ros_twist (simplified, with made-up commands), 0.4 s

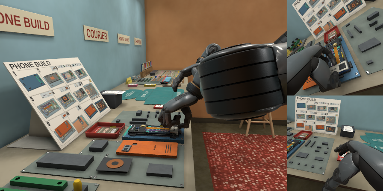R 456 -327 910, 4 52 -85, 100 -8 0, 96, tips 17 -13 122, 29 106 123, 6 107 125, -18 107 121. L 479 -13 825, 3 -4 -100, -97 -24 -2, 8, tips 17 -29 107, 25 -62 109, 6 -44 71, -13 -40 63. Base. Camera 404 633 1083, 26 -94 -21, -97 -26 -3

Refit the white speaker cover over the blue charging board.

right_twist: {linear: {x: 0.000, y: 0.000, z: 0.000}, angular: {x: 0.00, y: 0.00, z: 0.00}}
right_gripper: {position: 0.096}
right_thumb: {thumb_x: 0.000, thumb_y: 0.000, thumb_z: 0.000}
right_index: {index_x: 0.000, index_y: 0.000, index_z: 0.000}
right_middle: {middle_x: 0.000, middle_y: 0.000, middle_z: 0.000}
right_ring: {ring_x: 0.000, ring_y: 0.000, ring_z: 0.000}
left_twist: {linear: {x: 0.000, y: 0.000, z: -0.030}, angular: {x: 0.00, y: 0.00, z: 0.00}}
left_gripper: {position: 0.006}
left_thumb: {thumb_x: 0.000, thumb_y: 0.000, thumb_z: 0.000}
left_index: {index_x: 0.000, index_y: 0.000, index_z: 0.000}
left_middle: {middle_x: 0.000, middle_y: 0.000, middle_z: 0.000}
left_ring: {ring_x: 0.000, ring_y: 0.000, ring_z: 0.000}
cmd_vel: {linear: {x: 0.000, y: 0.000}, angular: {z: 0.000}}
